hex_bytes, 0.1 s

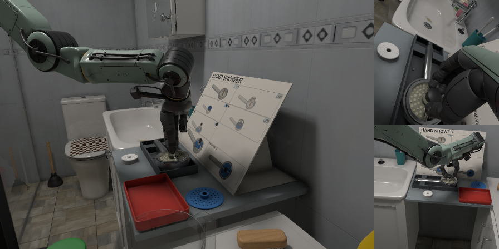R -52 263 696, 0 100 0, -6 0 100, 25, tips 18 32 148, 31 76 150, 7 75 150, -13 51 67. Base. Camera 342, -1 28 96, 100 2 0

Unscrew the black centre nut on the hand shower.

800800800803803992C698037F180380180C80180081F805800800800800800800
